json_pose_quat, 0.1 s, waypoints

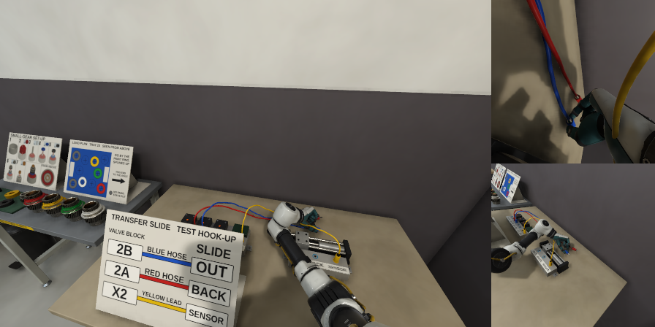R 400 -611 14, -54 -48 -69, 66 -75 0, 1, tips 12 36 124, 16 59 126, 7 44 71, -10 40 63, -21 40 56. Base. Head -31 28. Camera 76 -51 654, 74 -46 -48, -52 -85 1
{"arm": {"position": [0.400, -0.611, 0.014], "rotation": [0.139, 0.861, 0.325, -0.367], "gripper": 0.001, "thumb": [0.012, 0.036, 0.124], "index": [0.016, 0.059, 0.126], "middle": [0.007, 0.044, 0.071], "ring": [-0.010, 0.040, 0.063], "little": [-0.021, 0.040, 0.056]}, "base": [0.000, 0.000, 0.000], "head": [-0.550, 0.491]}

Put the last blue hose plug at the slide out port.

{"arm": {"position": [0.400, -0.611, 0.026], "rotation": [0.138, 0.860, 0.329, -0.365], "gripper": 0.000, "thumb": [0.018, 0.058, 0.116], "index": [0.020, 0.034, 0.116], "middle": [0.007, 0.044, 0.068], "ring": [-0.010, 0.040, 0.061], "little": [-0.021, 0.040, 0.054]}, "head": [-0.555, 0.491]}
